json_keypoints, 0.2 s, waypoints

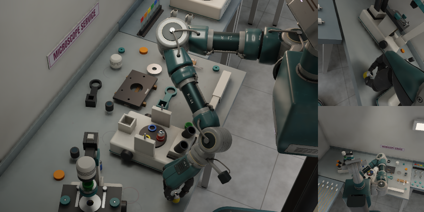R 347 140 33, -1 0 -100, 89 45 -1, 7, tips 16 31 124, 16 62 124, 7 44 66, -10 40 59, -21 40 54. Base. Camera 385 862 1186, 3 -68 -73, -99 -9 5
{"arm": {"points": [347.8, 140.5, 153.2, 334.7, 134.2, 33.3, 358.6, 146.5, 33.0], "thumb": [15.6, 31.0, 123.6], "index": [15.7, 62.2, 124.4], "middle": [6.6, 43.6, 66.4], "ring": [-9.6, 39.9, 59.0], "little": [-21.2, 39.9, 53.6]}, "base": [0.0, 0.0, 0.000]}

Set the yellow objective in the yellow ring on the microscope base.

{"arm": {"points": [347.9, 140.4, 158.0, 337.9, 135.8, 38.1, 355.7, 144.9, 37.9], "thumb": [16.4, 43.7, 119.8], "index": [17.7, 48.5, 119.9], "middle": [6.6, 43.6, 64.2], "ring": [-9.6, 40.9, 56.7], "little": [-21.1, 40.7, 52.2]}, "base": [-0.1, -0.2, 0.000]}
